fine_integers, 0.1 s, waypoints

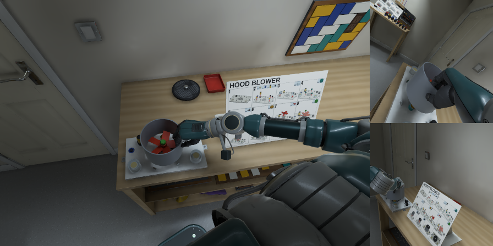R 392 -180 1015, 22 30 -93, 53 76 37, 0, tips 15 39 124, 20 54 125, 5 51 124, -12 51 122, -27 62 109. Base. Head -30 55. Camera 114 -41 1612, 49 -28 -83, -49 -87 0
39171,-18006,101538,8886,28369,5459,0,1510,3860,12391,2025,5438,12524,453,5133,12412,-1203,5113,12222,-2724,6201,10878,0,0,0,-5170,9685

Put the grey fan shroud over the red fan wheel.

39171,-18006,100538,8857,28331,5434,0,1387,5520,11745,2004,4286,12021,466,4875,12286,-1133,4635,12007,-2712,6211,10877,4,0,4,-5302,9650
